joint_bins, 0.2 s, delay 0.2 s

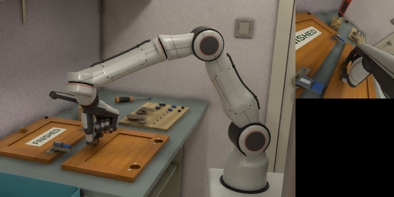R joints -13 23 91 -68 105 93, 595 -14 830, -1 -4 -100, -24 -97 4, 0, tips 24 51 154, 26 80 156, 9 64 89, -15 61 79, -31 59 72. Torso joints 317. Camera 274 1383 1391, 10 -96 -26, -99 -11 3

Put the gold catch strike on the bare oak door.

128 128 128 128 128 128 0 128 128 128 128 128 128 128 128 128 128 128 128 128 128 128 128
